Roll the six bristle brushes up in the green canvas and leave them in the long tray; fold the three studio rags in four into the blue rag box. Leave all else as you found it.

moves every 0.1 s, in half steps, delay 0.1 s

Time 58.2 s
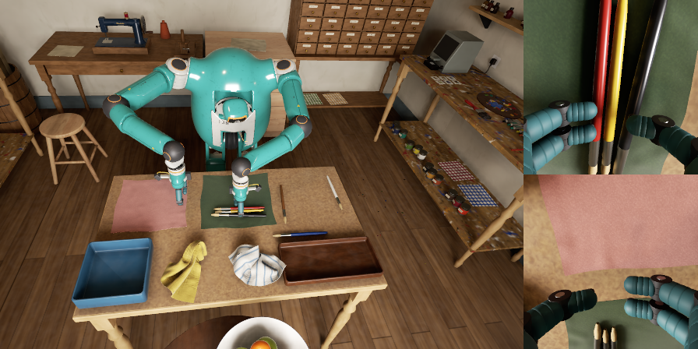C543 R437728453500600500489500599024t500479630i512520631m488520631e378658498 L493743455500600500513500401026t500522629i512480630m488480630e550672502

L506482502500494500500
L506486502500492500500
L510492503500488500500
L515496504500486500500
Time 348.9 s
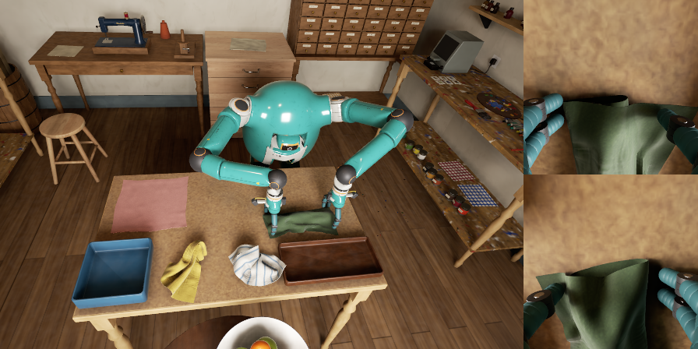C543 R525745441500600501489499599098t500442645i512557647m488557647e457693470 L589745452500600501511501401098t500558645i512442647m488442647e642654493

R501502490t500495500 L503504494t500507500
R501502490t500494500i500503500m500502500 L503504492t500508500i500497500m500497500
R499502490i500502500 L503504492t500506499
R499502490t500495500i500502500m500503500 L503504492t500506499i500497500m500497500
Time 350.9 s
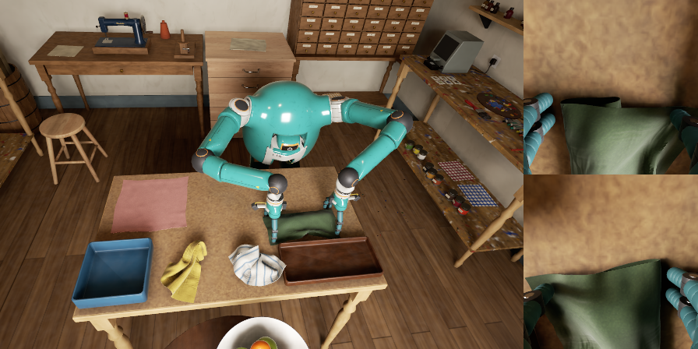C543 R525744436500600501489499599112t500435646i512564647m488564647e459692469 L590744449500600501511501401115t500567646i512435647m488435647e642655493

R498480504t500510502i500492501m500493501 L497480506498500500500t500498500i500502500m500502500
R498488504t500501500i500501500m500501500e494486501 L499488504t500504498i500499498m500498498
R499494504t500505501i500495501m500496501 L499496506t500499499i500502499m500501499
R499498506t500497498i500500499m500500499 L499498508t500497499i500503499m500502499
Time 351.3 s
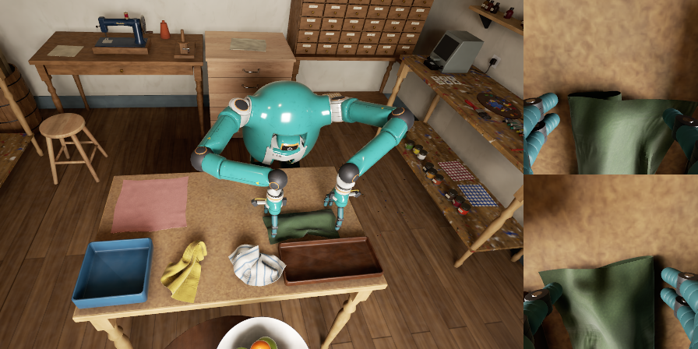C543 R525741437500600500489500599101t500442647i512559648m488560648e458690470 L590740449500600500511500401108t500563647i512438647m488438648e642653494

R499498506t500500499i500499500m500499500 L499498510t500495500i500505500m500504500
R497500508t500508500i500493500m500493500 L498500512t500496500i500505500m500504500
R497500508t500504499i500497499m500497499 L499500510t500497500i500505500m500504500
R497500506 L499500510i500505500m500504500
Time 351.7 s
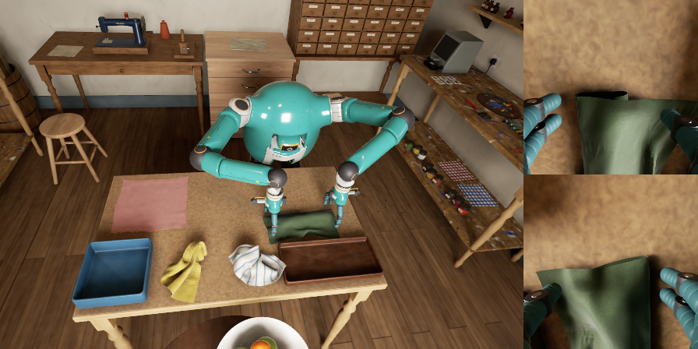C543 R525740438500600500488500599099t500442646i512557647m488558648e457689470 L590740452500600500511500401100t500560646i512443647m488442647e643653495

R497500506t500500499i500499499m500498499 L499500510t500494500i500505500m500504500
R499500506t500502500i500497500m500497500 L499498510t500497500i500505500m500504500
R499500506t500510501i500491501m500491501 L499498508t500494500i500505500m500504500
Rt500500501i500498500m500499500 L499500506t500498500i500504500m500504500
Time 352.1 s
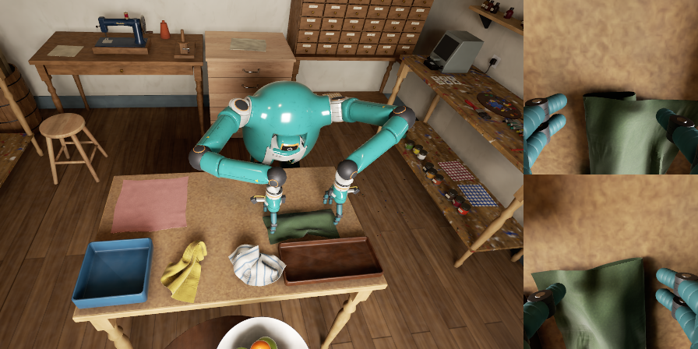C543 R524740439500600500489500599092t500445645i512553646m488554647e456689470 L589740454500600500511500401091t500555646i512449647m488446647e644652496

Rt500505500i500495500m500495500 L499502504t500497500i500504500m500504500
R500504500t500498499i500502499m500501499 L500504502t500498500m500504500
R500510500t500501500i500498500m500498500 L500510500t500497500m500505500
R500516500t500499500i500502500m500501500 L500516500t500496500
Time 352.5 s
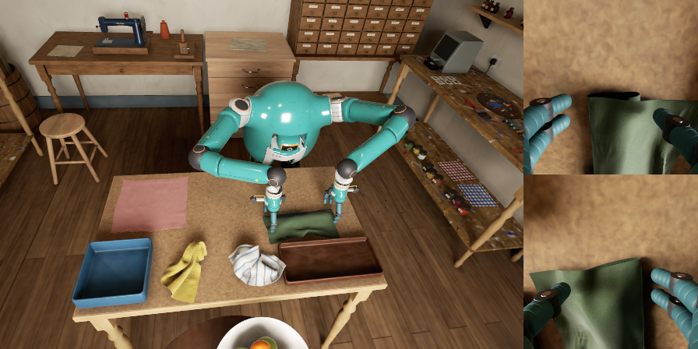C543 R524741440500600500489500599082t500450646i512548647m488549647e456689470 L589740455500600500511500401083t500552646i512453646m488450647e644652496

R500520500i500501500 L500518500t500496500i500502500m500503500
R500518500i500501500 L500518502t500496500m500502500
R500514500 L500516502t500497500i500504500m500504500
R500508500 Lt500491500i500508500m500508500
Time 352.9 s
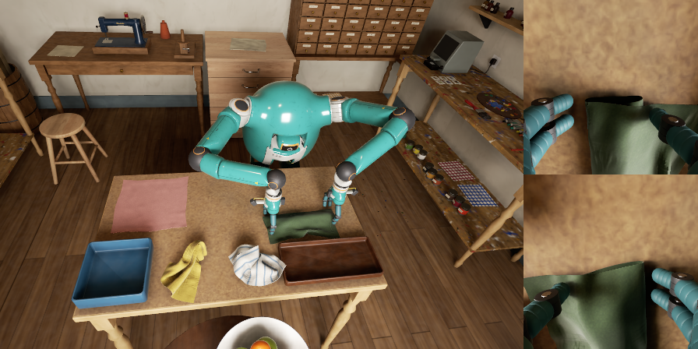C543 R524744440500600500489500599084t500449646i512550647m488550647e456691471 L589744455500600500511500401077t500548646i512455646m488454647e644654495

Lt500500499i500502500m500501500
Rm500499500 Li500498500m500498500
Lt500503500
Rt500500499 Li500495500m500496500
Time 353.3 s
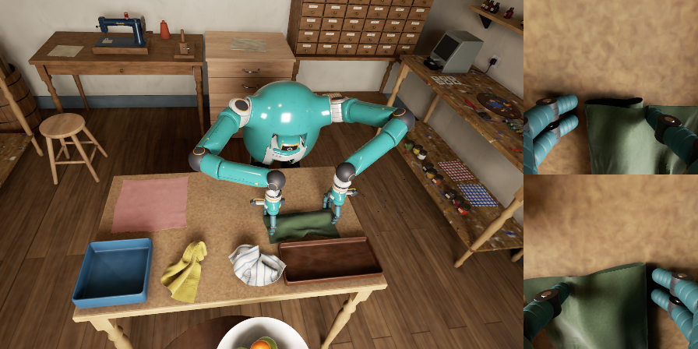C543 R524745440500600500489500599084t500449646i512550647m488550647e456692471 L589745455500600500511500401070t500545645i512458646m488458647e644654495

hold
Li500496500
Lm500498500
Rt500502500i500498500m500499500 Lt500499500i500501500m500501500
Rt500508500i500494500m500494500 L500502498t500494500i500506500m500504500
Rt500514500i500489500m500489500 Lt500487499i500511500m500510500
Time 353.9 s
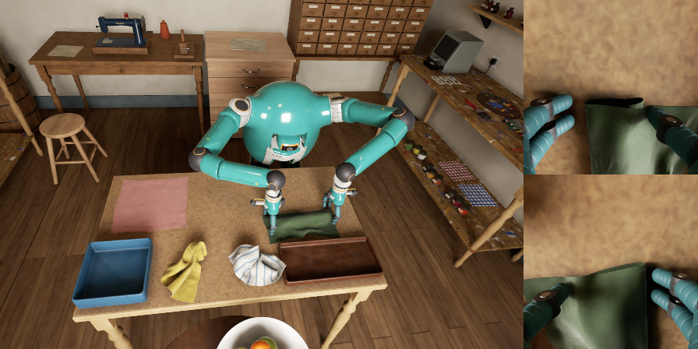C543 R524745440500600500489500599083t500450645i512549647m488550647e456692471 L589745455500600500511500401075t500546646i512453646m488455647e644654495

Rt500517499i500486499m500486499 Lt500481498i500515499m500515499
Rt500496500i500502500m500501500 Lt500481497i500516498m500515498
Rm500506500 Lt500506500i500498500m500498500
Lt500514502i500492501m500492501
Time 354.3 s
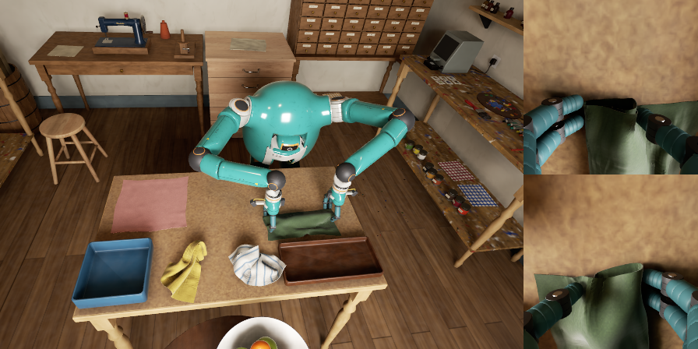C543 R524745440500600500489500599059t500463645i512539646m488539646e456692471 L589745455500600500511500401046t500530644i512467646m488467646e644654495

Ri500506500m500506500 Lt500517502
Ri500504500m500502500 Lt500511501i500493501m500493501
Lt500507500i500495501m500495500
Rt500503500i500498500m500498500 Lt500498500i500501500m500501500
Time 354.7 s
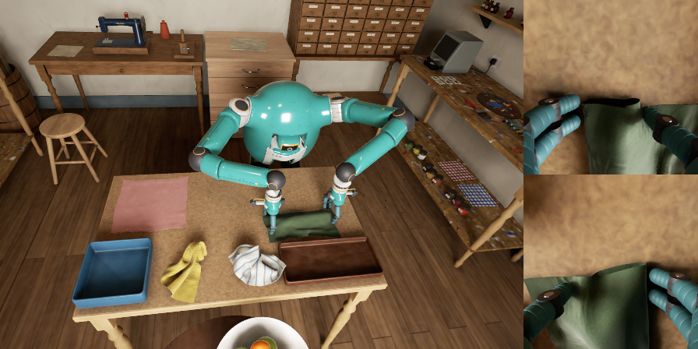C543 R524745440500600500489500599078t500452645i512547646m488547647e456692471 L589745455500600500511500401066t500543646i512461646m488461647e644654495

Rt500508500i500494500m500495500 Lt500489499i500507499m500507499
Rt500513500i500489500m500490500 Lt500482498i500512499m500513499
Rt500516499i500487500m500488500 Lt500480497i500514498m500515498
Rt500496500i500501500m500501500 Lt500502501i500497501m500497501
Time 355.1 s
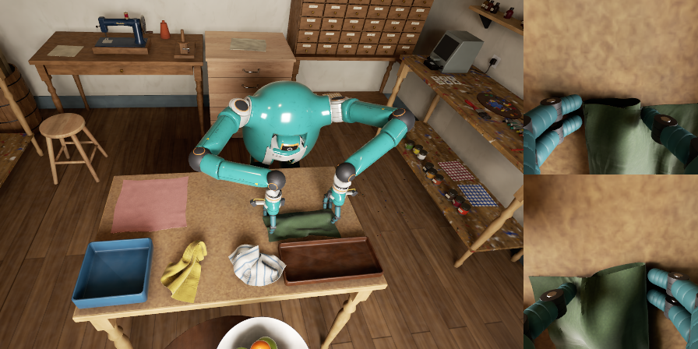C543 R524745440500600500489500599068t500458645i512544646m488543647e456692471 L589745455500600500511500401055t500537645i512465646m488465646e644654495

Rt500493500i500502500m500502500 Lt500508502i500494502m500495501
R502502498i500505500m500504500 L500500498t500512502i500492502m500492501
Rt500498500 Lt500508501i500494501m500495500
Rm500501500 Lt500506500i500495500m500498500
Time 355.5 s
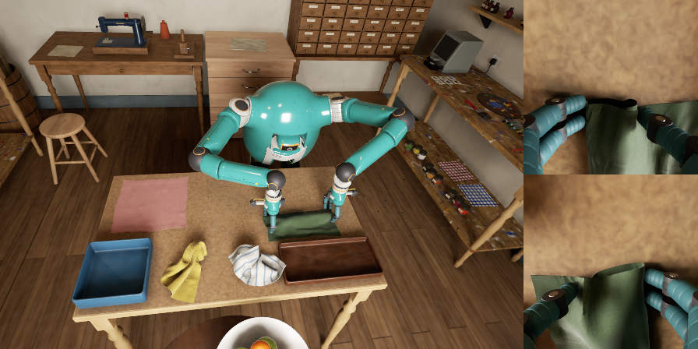C543 R524745440500600500489500599068t500457645i512541646m488542646e456692470 L589745455500600500511500401055t500537646i512466647m488465647e644654495

Li500495500
Rt500503500i500498500m500498500 Lt500498500i500502500m500502500
Rt500510500i500493500m500493500 Lt500489498i500508499m500507499
Rt500516498i500488499m500488499 Lt500482497i500514498m500512498
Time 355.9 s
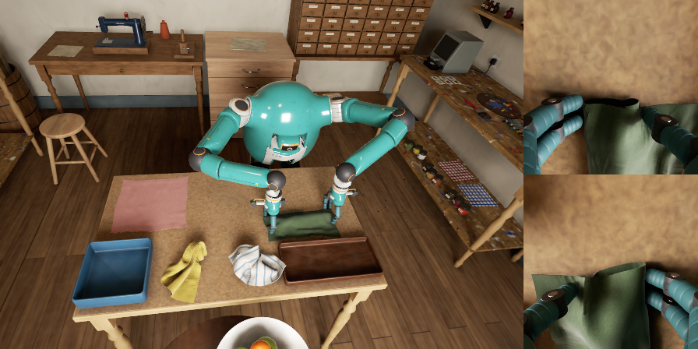C543 R524745440500600500488500599067t500458645i512542646m488541646e456692470 L589745455500600500511500401059t500540646i512464646m488464647e644654495

Rt500516498i500487499m500487499 L500504498t500480496i500515498m500513498
Rt500514497i500487498m500487498 L498502498t500485497i500513498m500512498
Rt500508499i500491499m500491499 Lt500493499m500508499
Rt500503500i500495500m500494500 Lt500499501i500505500m500504500
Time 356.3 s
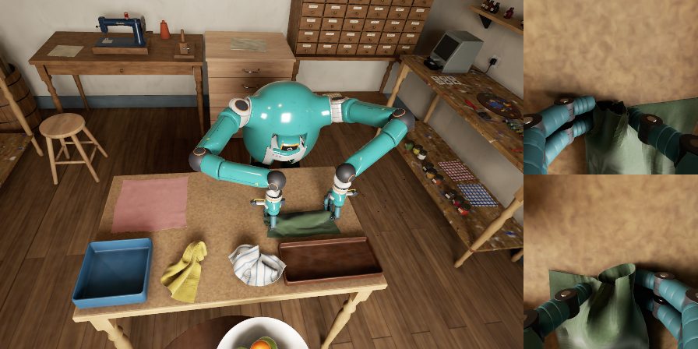C543 R524745440500600500488500599035t500475643i512527645m488528645e456692470 L589745454500600500511500401024t500519642i512480644m488477644e643654494

Li500502501m500502501
Rt500497502i500501501m500501501 L500500498t500504502i500498502m500498502
Rt500492502i500506501m500506501 Lt500508502i500492502m500494502
R502500498t500489502i500509501m500509501 Lt500510502i500489501m500491501
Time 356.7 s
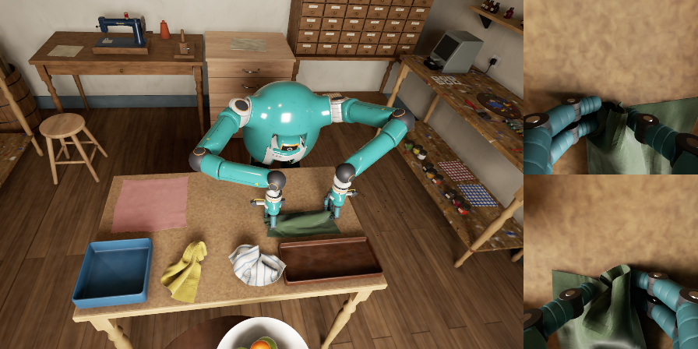C543 R524745440500600500489500599031t500476644i512525645m488525646e456692470 L589745454500600500511500401022t500520643i512482645m488479645e643654494

Rt500489501 Lt500509502i500489501
R500502500t500491501 Lt500508502i500490501m500493501
Rt500493500m500503500 Lt500507501i500492501
Lm500499500
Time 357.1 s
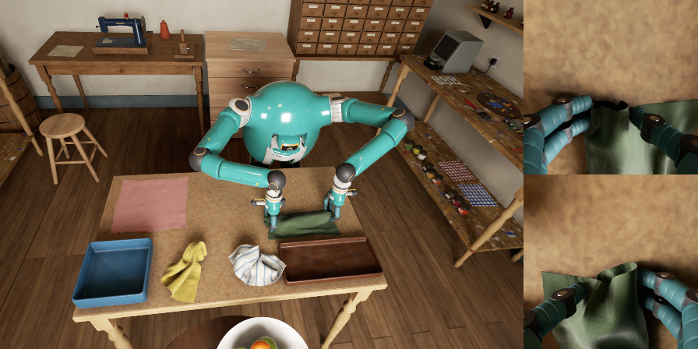C543 R525745440500600500489500599051t500465645i512533646m488533646e456692470 L589745454500600500511500401041t500528645i512471646m488470647e643654494

Rt500498500m500501500 Lt500502500i500498500
Rt500507500i500496500m500495500 Lt500494499i500504499m500504499
Rt500515498i500491499m500490499 Lt500487497i500509498m500508498
Rt500520495i500486497m500486497 L500504500t500481495i500514497m500513497
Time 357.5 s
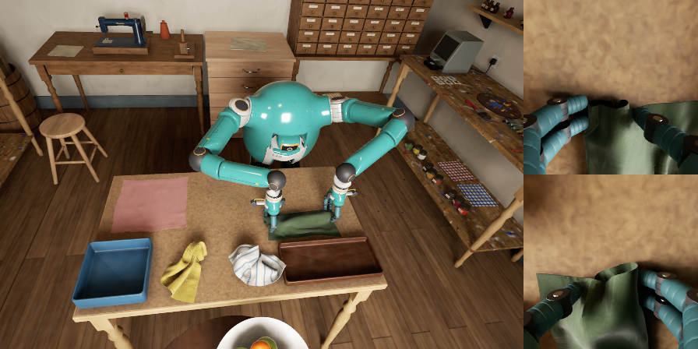C543 R525745440500600500489500599053t500463645i512533646m488533646e456692470 L589745454500600500511500401044t500531645i512469646m488471646e643654494

Rt500517496i500488498m500488498
Rt500510498i500491498m500491498 Lt500489497i500509498m500509498
R502500498t500502501i500496500m500496500 L500500498t500497500i500504500m500504500
Rt500498502i500499501m500499501 Lt500500502
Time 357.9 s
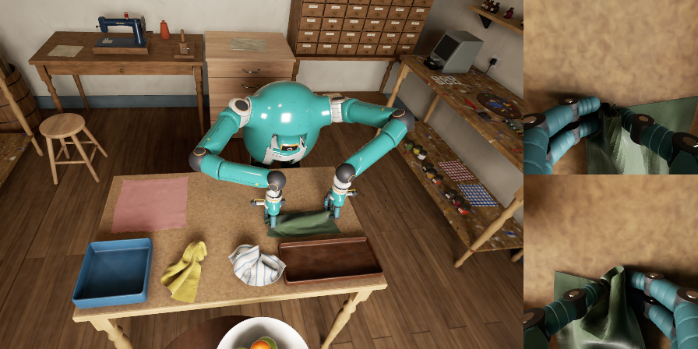C543 R524746440500600500489500599020t500483641i512520644m488520644e456692470 L589745454500600500511500401014t500513641i512482644m488482644e643655494

Rt500494503i500503502m500503502 Lt500506503i500497502m500498502
Rt500492503i500507502m500506502 Lt500510504i500494503m500494503
Rt500491502i500507501m500507501 Lt500511503i500494502m500493502
Rt500492502i500506501m500506501 Lt500509503i500494502m500494502
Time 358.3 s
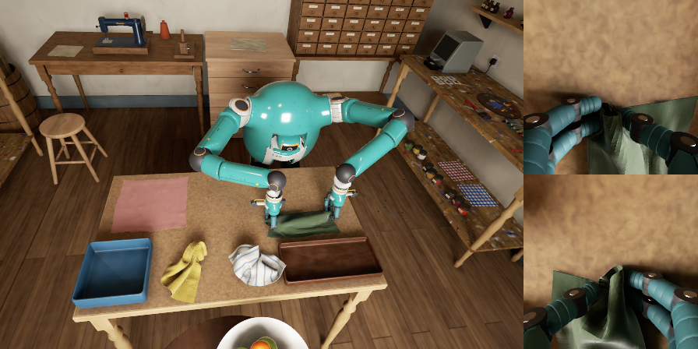C543 R525745440500600500489500599024t500480644i512521646m488521646e456692470 L589745454500600500511500401017t500516643i512482645m488482645e643655494

Rt500493502i500503501 L500502498t500508502m500495501
Rt500501500i500499500m500498500 Lt500503501i500498501m500499501
Rt500506499i500494499m500494499 Lt500497499i500503499m500503499
Rt500511497i500491498m500490498 Lt500492498i500506499m500507498
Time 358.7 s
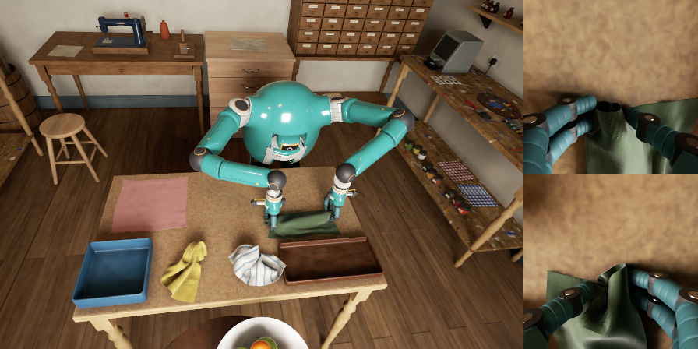C543 R525745440500600500489500599034t500475645i512526647m488526647e456692470 L589745454500600500511500401029t500523645i512477646m488477647e643654494

Rt500511497i500492498 Lt500490497i500508498m500508498
R502502500500500500500t500513496i500490497m500490497 Lt500488496i500510497m500510497
Rt500508498i500493499m500493498 L498502498t500489496i500510497m500510497
Rt500508498i500493499m500492498 Lt500490496i500509497m500510497
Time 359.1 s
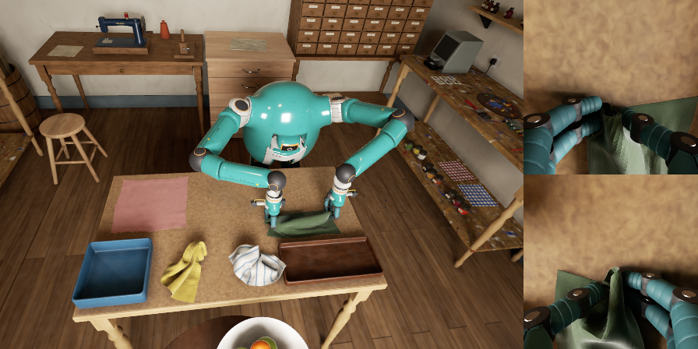C543 R525746440500600500489500599010t500488642i512515644m488515644e457692470 L589745454500600500511500401009t500512642i512486644m488485644e643655494

Lt500494498i500506499
Rt500504499i500496499m500494499 Lt500495499i500504500m500506499
Rt500502500i500497500m500496500
Rt500503500i500497500m500495500 L500502498t500495499i500503500m500506499
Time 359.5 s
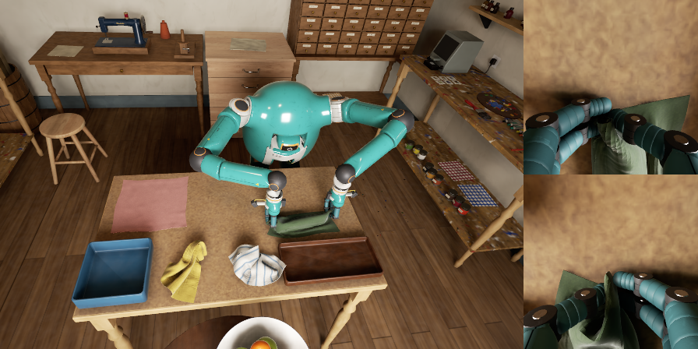C543 R525746440500600500489500599000t500493641i512510643m488511643e457692470 L589745453500600500511500401000t500506640i512493643m488490643e643655494

Rt500506499i500495499m500494499 Lt500494498i500504499m500508498
R502502498m500494498 Lt500495499m500507498
Rt500506498i500495499m500493498 Lt500494498i500503499m500508497
Rt500507497i500494498m500492497 L500500498t500493497i500504499m500509497
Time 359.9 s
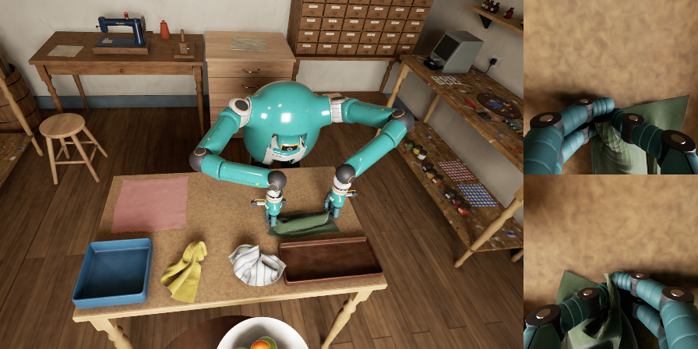C543 R525745440500600500489500599000t500495641i512508643m488509644e457692470 L589745453500600500511500401000t500505641i512495643m488490645e643655494

Lt500492497m500510497
Rt500508497i500493498m500491497 L500502498i500504499
Lm500511496
Lt500492496i500505498
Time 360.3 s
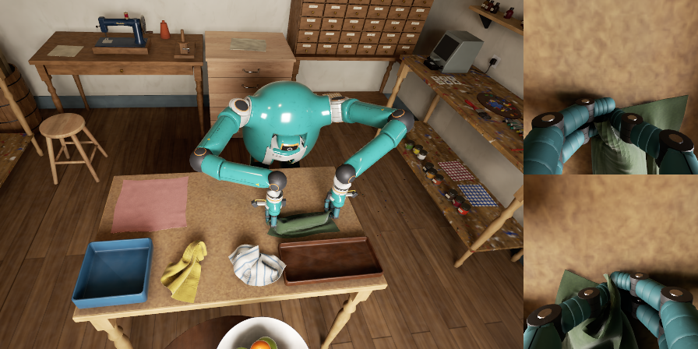C543 R525746439500600500489500599000t500495642i512507644m488509645e457692470 L589745453500600500511500401000t500504642i512496643m488490645e643655494

Rt500509496i500492497m500490496 Lt500491496m500512496
hold
Li500505498
hold
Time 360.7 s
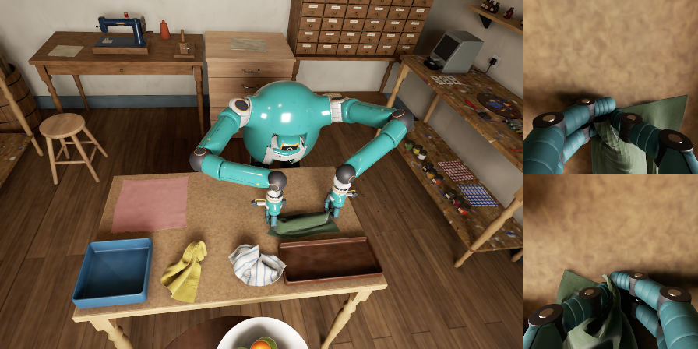C543 R525745439500600500489500599000t500495642i512507645m488508645e457692470 L589745453500600500511500401000t500504642i512496643m488490646e643655494

Rt500510495m500489496
hold
Ri500491497 Lm500512495
Li500506498
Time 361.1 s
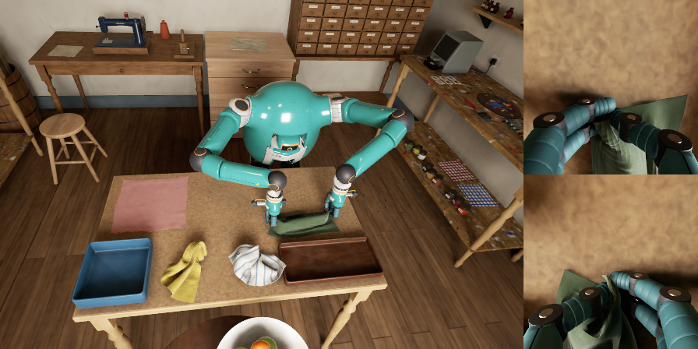C543 R525745439500600500489500599000t500495642i512507645m488508645e457692470 L589745453500600500511500401000t500504642i512496643m488490646e643655494

hold
Ri500491496
Lt500490495m500513495
R502500498t500513493i500489495m500487494 L498502498t500487493i500508496m500515494
R502498498t500514493m500486494 L498500498
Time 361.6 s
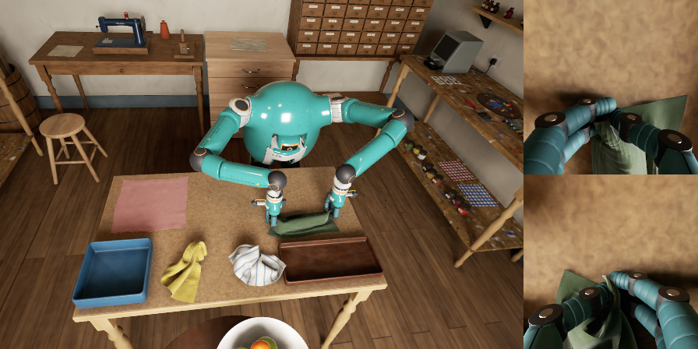C543 R525745440500600500489500599000t500495642i512506645m488508645e457692470 L589745453500600500511500401000t500504642i512497644m488490646e643655494

R502496500i500488495 L498496498t500487493m500516493
R502492500 L498492498t500487493i500508496e496490501
R502490500t500514492i500488494 L498490498
R502488500t500515492m500486493 L498488498
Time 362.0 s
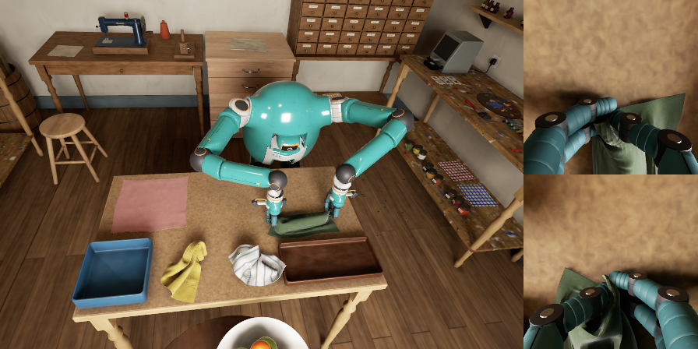C543 R526745439500600500489500599000t500495643i512506645m488508646e457692470 L589744453500600500511500401000t500504642i512498644m488491646e642654494

R502490502i500488494 L498490498
R502488502 L498488498
R502488502 L498488498
R502486500 L499486496
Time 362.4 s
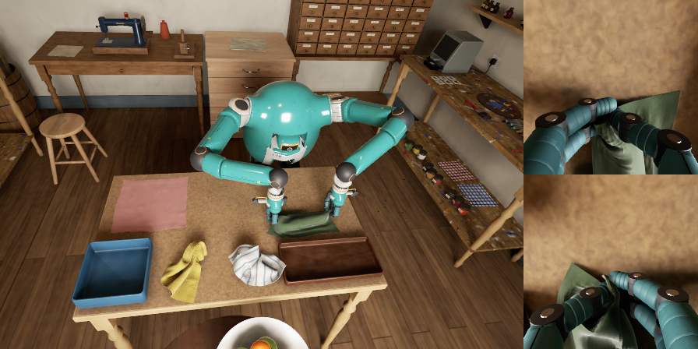C543 R526742440500600500489500599000t500496643i512506645m488508646e458690470 L588741452500600500511500401000t500504642i512498644m488491646e642653494

R502486502 L499484496
R504484502 L499484496
R504484502 L499484496
R504484502 L499484494
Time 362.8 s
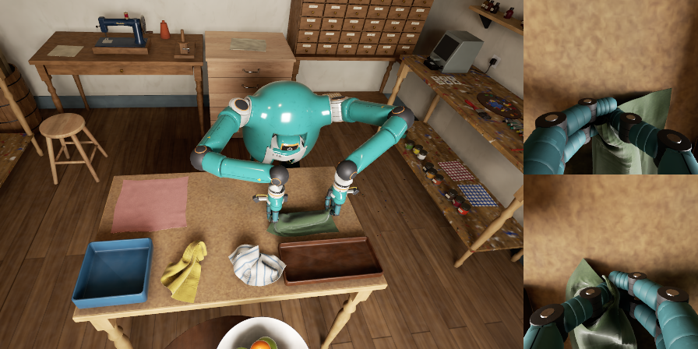C543 R526739440500600500489500599000t500496643i512506645m488507646e458689470 L588739451500600500511500401000t500504642i512498644m488491646e642652495

R504486502 L499486494
R502488502 L499488496
R502492502 L500492498
R500496500 L500496500
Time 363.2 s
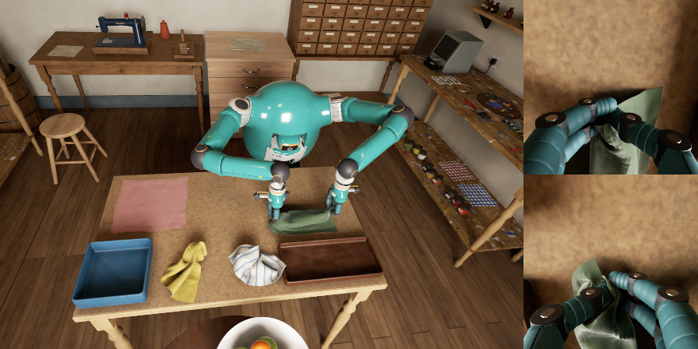C543 R527736441500600500489500599000t500496643i512506645m488507645e458688469 L588736450500600500511500401000t500504642i512498644m488491646e642651495

hold
hold
hold
hold
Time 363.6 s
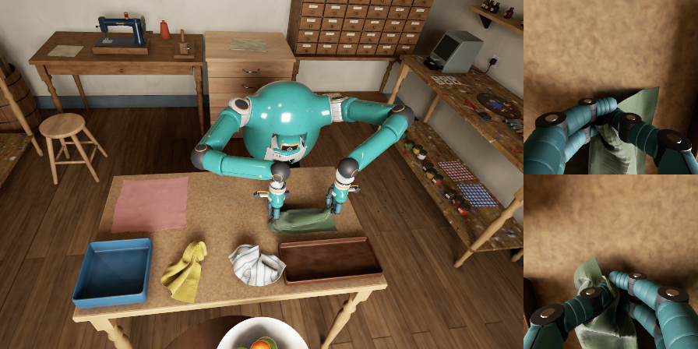C543 R527735440500600500489500599000t500496643i512506645m488507645e458687469 L588735450500600500511500401000t500504642i512498644m488491646e642651495

hold
R506496499 L506498499498500500500
R514490498498500500500 L513494496
R520486499 L519490494498500500500
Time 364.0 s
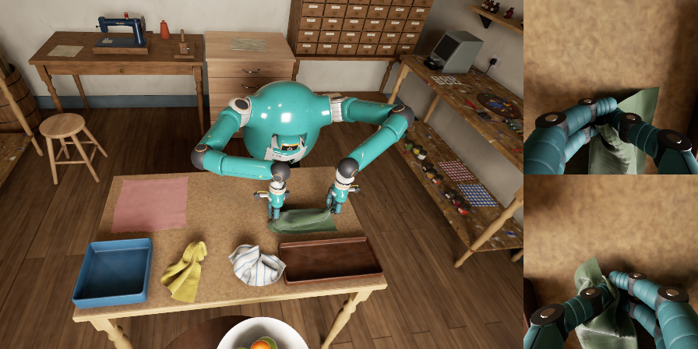C543 R527735440500600500489500599000t500496643i512506645m488507645e459687469 L588735450500600500511500401000t500504642i512498644m488491646e642651495

R520484499498500500500 L523488493498500500500
R521484497498500500500 L523488493498500500500
R523486495496500499500 L523488491498500500500
R521488495 L523490491496500499500
